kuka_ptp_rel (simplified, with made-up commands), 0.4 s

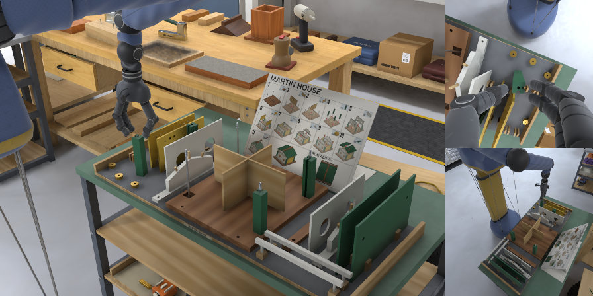R joints 91 9 -117 108 -62 -6 74, 590 99 178, -2 3 -100, -39 92 3, 40, tips 0 -32 177, 15 30 178, -15 30 178. Torso joints 886. Base. Camera -246 -1243 968, 58 65 -49, 73 -68 -3

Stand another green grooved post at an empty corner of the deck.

PTP_REL {A1 -1.15, A2 -0.17, A3 -0.54, A4 -0.96, A5 0.49, A6 -0.83, A7 -0.77}
